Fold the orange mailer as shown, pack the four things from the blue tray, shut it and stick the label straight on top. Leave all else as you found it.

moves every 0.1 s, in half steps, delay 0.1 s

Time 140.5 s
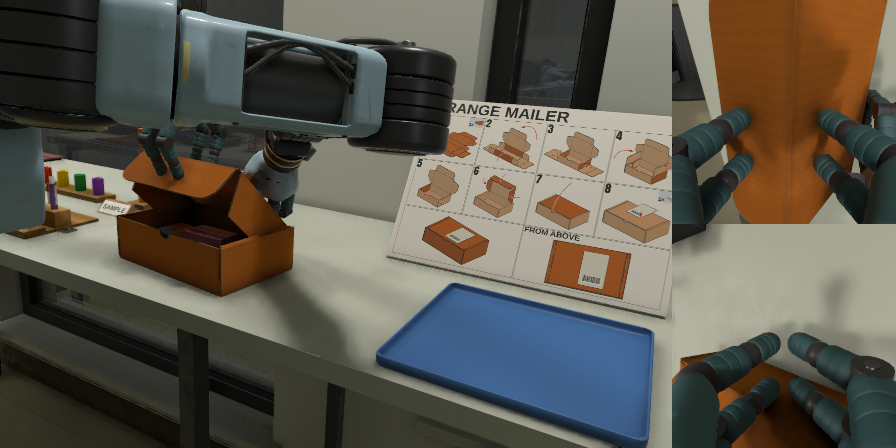C516 R468563480466579550575555464004t519490631i519510631m481511631r481489631e514509381 L446540453505600507558492581044t519530631i519470631m481469631r481530631e375454463

L495546494530500479500m500502499
L497536497531500478500i500501500
L496530495533500477500
L493530492533500477500
L488536486530500479500e538478428
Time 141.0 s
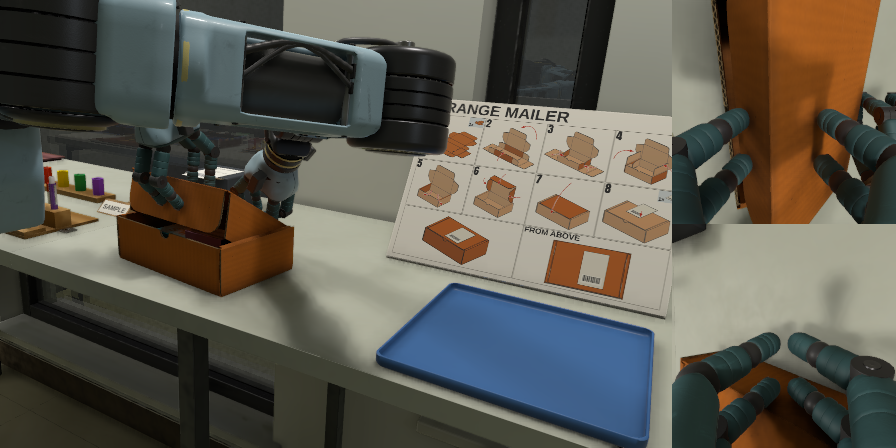C516 R468563480465579550575555465004t519490631i519510631m481510631r481489631e514509381 L446549452521593530554463576044t519530631i519469631m481469631r481530631e379446450

L486540483525500481500e539494445
L488532486m500502500
Li500502500m500502501
R497498500500500500500 L496506498503500497500
hold
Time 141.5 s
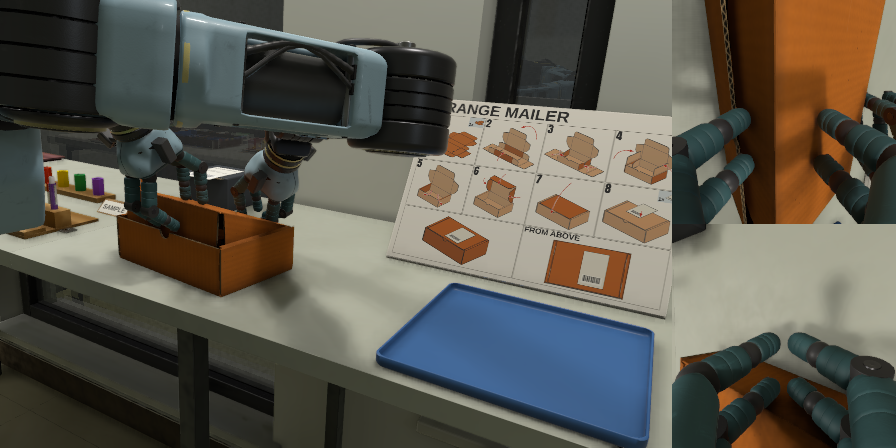C516 R468563480465579550575555464004t519490631i519510631m481510631r481489631e514509381 L444554450528587540550451571044t519530631i519470631m481470631r481530631e384445442

hold
hold
Rm500500501 L497502497488500508500t500503500i500498499m500498500r500503500
L495506494478500514500i500497499m500497500
L495508494469500522500i500497500m500496500
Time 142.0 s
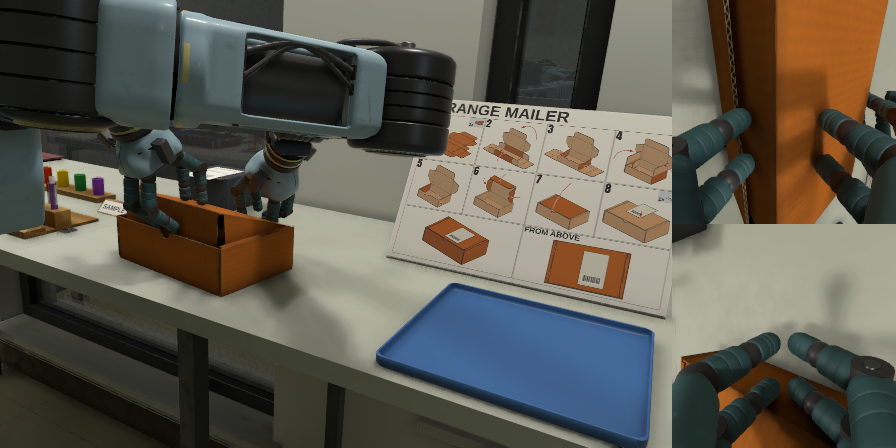C516 R468563480465579550575556465004t519490631i519510631m481510631r481489631e514509381 L444555449527588538551453572046t519532631i519469631m481470631r481531631e384445443

L495508494467500523500
Rm500500499 L496508495466500525500
L496510495466500525500
L496510498463500524500r500500501
L496510498463500524500
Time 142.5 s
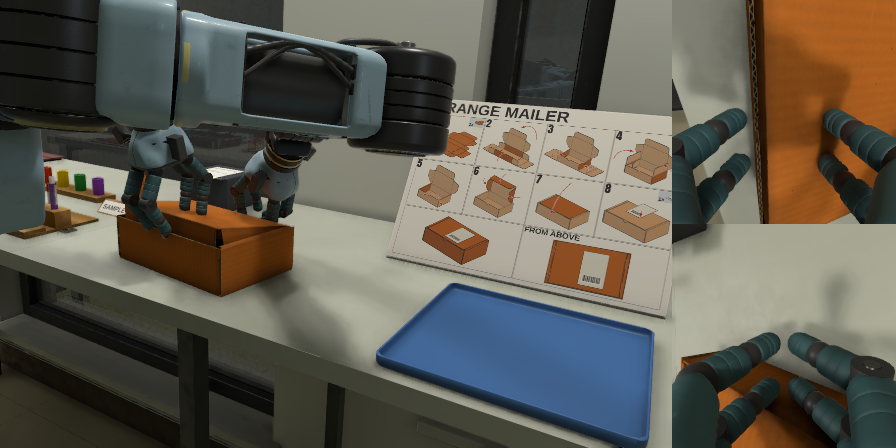C516 R468563480465579550575556465004t519490631i519510631m481510631r481489631e514509381 L443557448511598516557480580051t519534631i519467631m481467631r481534631e381453458

L497512500463500524500
L498516501467500523500
L498512501476500518500r500498500
L499508498r500497500
hold
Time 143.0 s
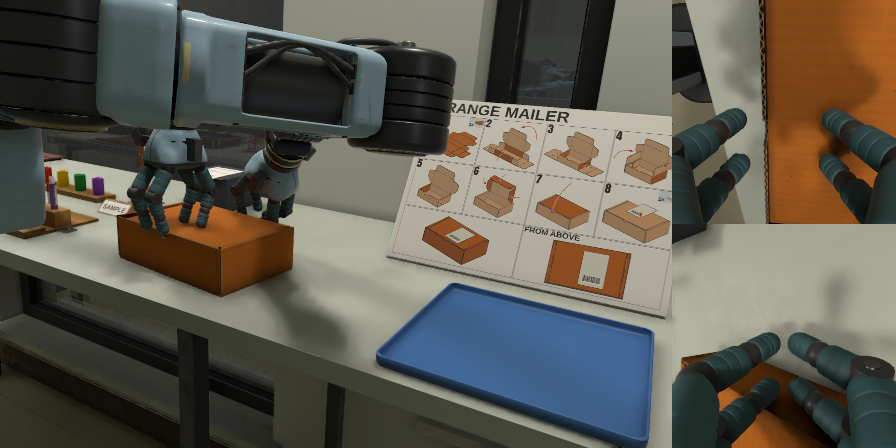C516 R468563480465579550575555465004t519490631i519510631m481510631r481489631e514509381 L443558448496600494558507581050t519533631i519467631m481467631r481535631e381465469

Lr500497500
Lr500496500
R500492500t500494500i500506500m500506500r500494500 L496500498498500501500t500494500i500506500m500506500r500493500
R511452504498504501500t500493500m500508500 L490462504506500495500t500488500i500512500m500512500r500488500
R527410500496510501500 L480422517515500490500t500488500i500512500m500512500r500488500
R541390467487524503500m500503500 L462398541524500485500t500490500i500510500m500510500r500488500
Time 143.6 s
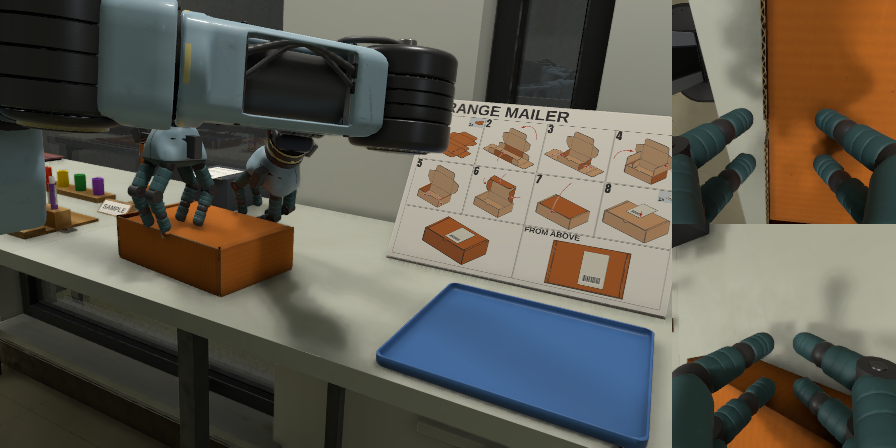C516 R470559480465579550575556463014t519485631i519515631m481516631r481485631e514508381 L442556448497600496558505582036t519526631i519474631m481473631r481528631e381464469

R548400424481536506500 L443404565525498483500t500487496i500520493m500520493r500480494
R553418390475546508500m500499500 L432420586527498482500t500497500i500503500m500503500r500496500
R558434375471550509500 L425430597525498483500t500491497i500514495m500514495r500487495
R566448371467544508500 L425434600527498485500t500504502i500494503m500494503r500505503e369502508
R573462370463536506500 L423436601527498485500r500505502e365534522
